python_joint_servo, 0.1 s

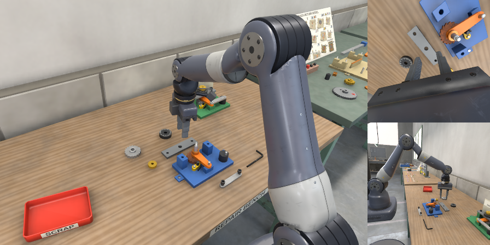R joints 8 40 75 0 65 -81, 558 -73 93, 0 0 -100, -96 29 0, 37. Torso joints 484. Base. Camera 13 365 641, 63 -51 -59, -60 -80 5
arm.servo_j([0.146, 0.700, 1.312, -0.001, 1.129, -1.418])
arm.gripper.move(0.037)
torso.move(0.484)
base.move(0.000, 0.000, 0.000)

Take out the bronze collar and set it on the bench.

arm.servo_j([0.157, 0.602, 1.414, -0.001, 1.127, -1.272])
